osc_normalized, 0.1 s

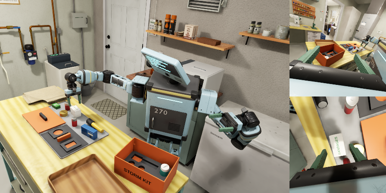R 140 -724 1083, 9 15 -98, 85 -52 0, 72. L 339 287 1304, 41 -91 -8, -91 -42 4, 110. Base. Camera 1329 104 1890, -87 -20 -45, -27 96 9

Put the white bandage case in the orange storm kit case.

[0.002, 0.003, -0.035, 0.001, 0.000, -0.007, -0.30, 0.000, 0.000, 0.000, 0.000, 0.000, 0.000, -1.00, 0.000, 0.000, 0.000]
